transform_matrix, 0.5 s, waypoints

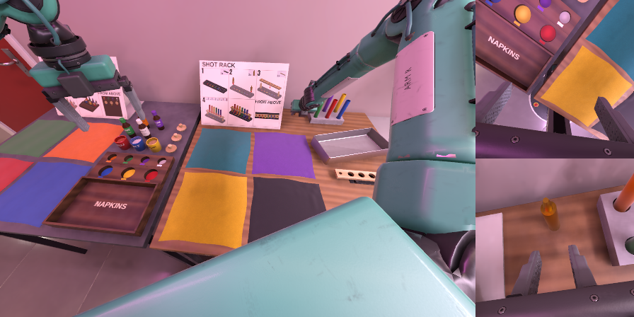R 701 -579 867, 55 -25 -80, -43 -90 -1, 36. L 514 139 1142, 0 0 -100, 0 -100 0, 110. Base. Camera 127 -27 1368, 60 -22 -77, -35 -94 0
right matrix: 0.718 -0.431 0.547 0.701 -0.348 -0.902 -0.255 -0.579 0.603 -0.007 -0.798 0.867; gripper: 0.036
left matrix: 1.000 0.001 -0.002 0.514 0.001 -1.000 0.001 0.139 -0.002 -0.001 -1.000 1.142; gripper: 0.110
base: 0.000 0.000 0.000

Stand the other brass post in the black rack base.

right matrix: 0.722 -0.422 0.548 0.760 -0.341 -0.906 -0.249 -0.608 0.602 -0.007 -0.799 0.859
left matrix: 1.000 0.000 -0.002 0.514 0.000 -1.000 0.000 0.138 -0.002 0.000 -1.000 1.142
